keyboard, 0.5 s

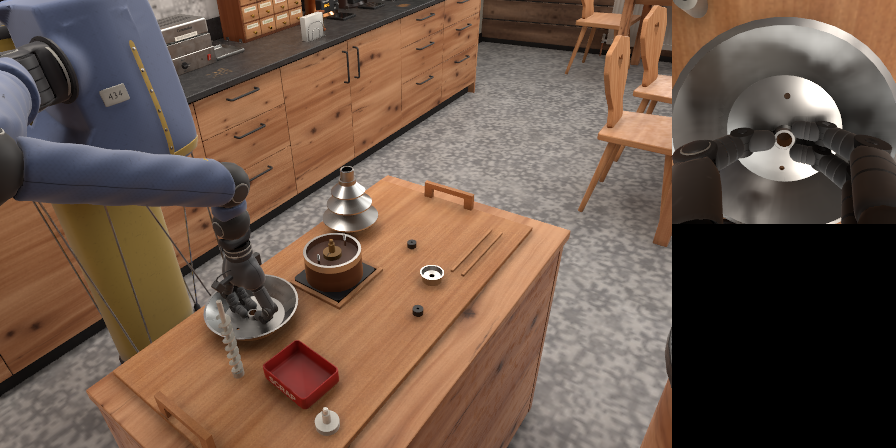R -263 840 904, 1 100 -1, -77 1 64, 17, tips 0 -22 159, 15 18 160, -15 18 160. Base. Camera 863, -4 55 83, 100 8 0

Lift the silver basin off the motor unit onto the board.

> d2 r3 s2 x3 thumb 0 -19 10 index 0 16 10 middle 0 17 9
